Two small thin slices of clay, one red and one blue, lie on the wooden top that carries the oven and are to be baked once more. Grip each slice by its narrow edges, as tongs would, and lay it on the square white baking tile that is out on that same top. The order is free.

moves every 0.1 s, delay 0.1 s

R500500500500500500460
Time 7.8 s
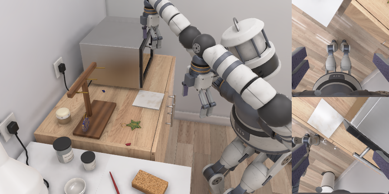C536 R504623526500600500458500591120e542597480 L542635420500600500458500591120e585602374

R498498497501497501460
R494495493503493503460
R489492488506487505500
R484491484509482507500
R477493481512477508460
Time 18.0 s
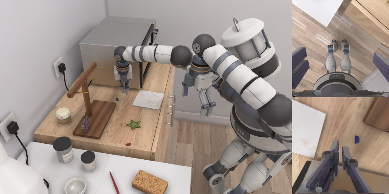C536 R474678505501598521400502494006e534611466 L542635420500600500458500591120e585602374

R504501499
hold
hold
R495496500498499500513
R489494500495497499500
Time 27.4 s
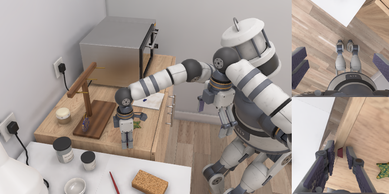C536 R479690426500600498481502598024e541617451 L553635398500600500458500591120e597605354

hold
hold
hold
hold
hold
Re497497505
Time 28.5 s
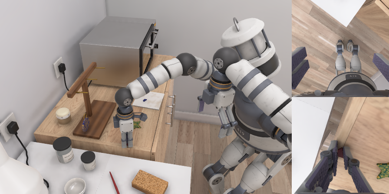C536 R479690426500600498481502598011e535614460 L553635398500600500458500591120e597605354

Re485501524
Re484504523
Re483507523
Re483510522
Re484512521
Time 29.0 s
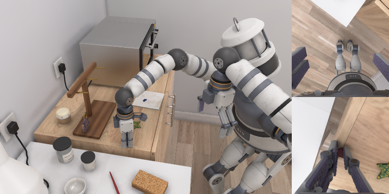C536 R479690426500600498481502598011e528617472 L553635398500600500458500591120e597605354

Re485514519
Re485517519
Re486518515
R500501500e487520514
Re488522513
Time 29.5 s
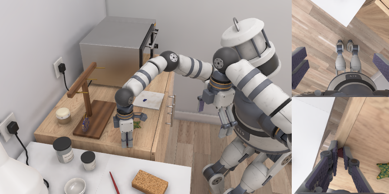C536 R479690426500600498481502598011e521624480 L553635398500600500458500591120e597605354

Re488525511
Re489526508
R500499500e492521505
R500494501e497509504
R502489505
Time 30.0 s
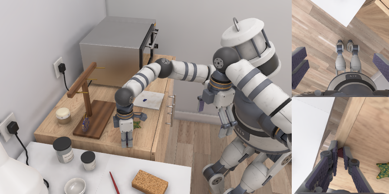C536 R479688427500600498481502598011e516634484 L553635398500600500458500591120e597605354

R506483513
R510480523
R513480533
R516484540
R518488544
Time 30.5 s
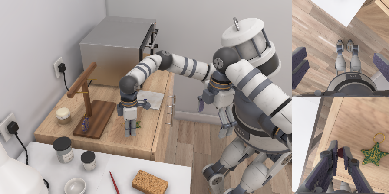C536 R484680439499600497481502598011e517628499 L553635398500600500458500591120e597605354

R519491545e508500549
R519494546
R518496546
R519499547
R519500546
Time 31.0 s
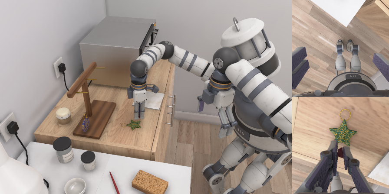C536 R493677461499600497481503598011e523629523 L553635398500600500458500591120e597605354

R519502546
R519504546501499498500e519519540
R519507546
R517510544
R517512541
